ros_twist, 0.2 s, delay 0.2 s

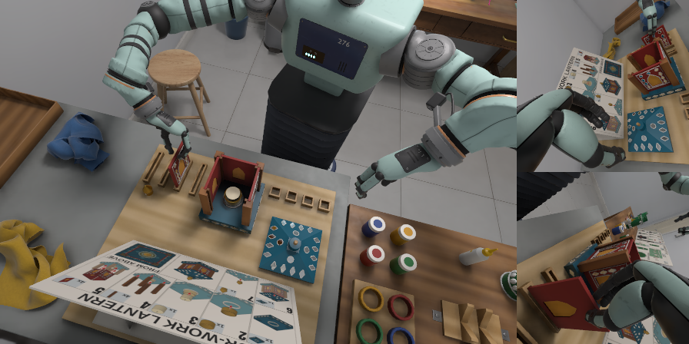R 545 -204 936, 32 12 -94, -27 96 3, 14, tips 13 26 105, 18 53 106, 3 53 106. L 484 233 1104, 0 0 -100, -77 64 0, 39, tips 12 -14 105, 18 -65 106, 3 -65 106. Base. Camera 807 140 1543, -46 -20 -87, -50 86 7

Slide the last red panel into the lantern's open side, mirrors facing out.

right_twist: {linear: {x: 0.001, y: 0.000, z: -0.024}, angular: {x: 0.00, y: 0.00, z: 0.00}}
right_gripper: {position: 0.000}
right_thumb: {thumb_x: 0.000, thumb_y: 0.017, thumb_z: 0.000}
right_index: {index_x: 0.000, index_y: -0.022, index_z: 0.000}
right_middle: {middle_x: 0.000, middle_y: -0.017, middle_z: 0.000}
left_twist: {linear: {x: 0.000, y: 0.000, z: 0.000}, angular: {x: 0.00, y: 0.00, z: 0.00}}
left_gripper: {position: 0.039}
left_thumb: {thumb_x: 0.000, thumb_y: 0.000, thumb_z: 0.000}
left_index: {index_x: 0.000, index_y: 0.000, index_z: 0.000}
left_middle: {middle_x: 0.000, middle_y: 0.000, middle_z: 0.000}
cmd_vel: {linear: {x: 0.000, y: 0.000}, angular: {z: 0.00}}
